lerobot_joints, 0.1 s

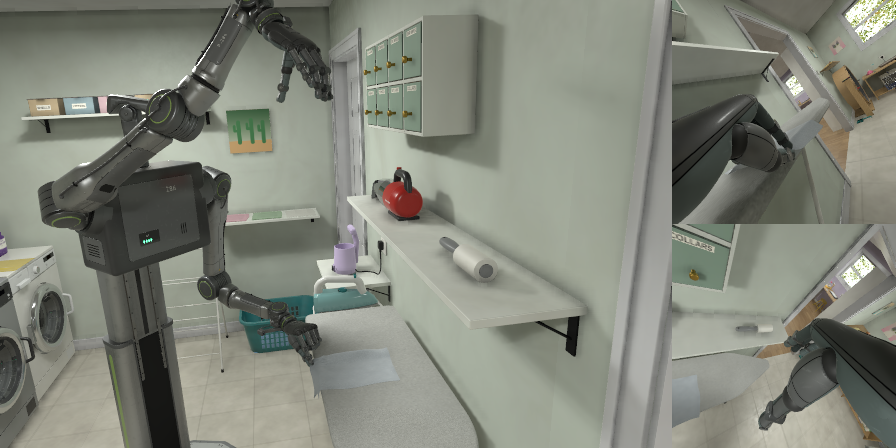R joints 122 7 33 13 -114 27, 708 43 1733, 0 0 -100, 100 0 0, 114, tips 18 -13 147, 25 124 148, 5 125 149, -15 125 145, -33 123 122. L joints -16 3 100 86 -23 -85, 521 221 892, 67 -22 -71, -67 22 -70, 0, tips 19 -46 149, 22 -62 150, 7 -52 78, -11 -48 71, -25 -48 64. Torso joints 932. Camera 1395 -790 1710, -57 78 -26, 81 58 -5
{"right_j1.pos": 122.2, "right_j2.pos": 6.9, "right_j3.pos": 33.1, "right_j4.pos": 13.5, "right_j5.pos": -114.0, "right_j6.pos": 26.6, "right_grip.pos": 100, "right_thumb_x.pos": 17.7, "right_thumb_y.pos": -12.7, "right_thumb_z.pos": 147.0, "right_index_x.pos": 25.1, "right_index_y.pos": 124.1, "right_index_z.pos": 148.4, "right_middle_x.pos": 4.7, "right_middle_y.pos": 124.6, "right_middle_z.pos": 149.1, "right_ring_x.pos": -14.9, "right_ring_y.pos": 125.1, "right_ring_z.pos": 144.7, "right_little_x.pos": -33.4, "right_little_y.pos": 122.9, "right_little_z.pos": 122.4, "left_j1.pos": -15.9, "left_j2.pos": 2.7, "left_j3.pos": 99.6, "left_j4.pos": 85.5, "left_j5.pos": -22.5, "left_j6.pos": -85.2, "left_grip.pos": 0, "left_thumb_x.pos": 19.3, "left_thumb_y.pos": -45.7, "left_thumb_z.pos": 148.6, "left_index_x.pos": 21.7, "left_index_y.pos": -61.9, "left_index_z.pos": 149.8, "left_middle_x.pos": 7.5, "left_middle_y.pos": -51.5, "left_middle_z.pos": 78.4, "left_ring_x.pos": -11.3, "left_ring_y.pos": -48.0, "left_ring_z.pos": 70.8, "left_little_x.pos": -25.0, "left_little_y.pos": -47.7, "left_little_z.pos": 63.9, "t1.pos": 932.2}

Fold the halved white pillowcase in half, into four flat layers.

{"right_j1.pos": 122.2, "right_j2.pos": 6.9, "right_j3.pos": 33.1, "right_j4.pos": 13.5, "right_j5.pos": -114.0, "right_j6.pos": 26.5, "right_grip.pos": 100, "right_thumb_x.pos": 17.7, "right_thumb_y.pos": -12.6, "right_thumb_z.pos": 147.0, "right_index_x.pos": 25.1, "right_index_y.pos": 124.1, "right_index_z.pos": 148.4, "right_middle_x.pos": 4.7, "right_middle_y.pos": 124.6, "right_middle_z.pos": 149.1, "right_ring_x.pos": -14.9, "right_ring_y.pos": 125.1, "right_ring_z.pos": 144.7, "right_little_x.pos": -33.4, "right_little_y.pos": 122.9, "right_little_z.pos": 122.4, "left_j1.pos": -15.5, "left_j2.pos": 2.2, "left_j3.pos": 103.3, "left_j4.pos": 71.7, "left_j5.pos": -23.6, "left_j6.pos": -71.4, "left_grip.pos": 0, "left_thumb_x.pos": 19.7, "left_thumb_y.pos": -60.6, "left_thumb_z.pos": 143.0, "left_index_x.pos": 22.4, "left_index_y.pos": -45.9, "left_index_z.pos": 143.9, "left_middle_x.pos": 7.5, "left_middle_y.pos": -52.5, "left_middle_z.pos": 75.4, "left_ring_x.pos": -12.3, "left_ring_y.pos": -49.0, "left_ring_z.pos": 67.8, "left_little_x.pos": -25.0, "left_little_y.pos": -48.7, "left_little_z.pos": 60.9, "t1.pos": 932.3}
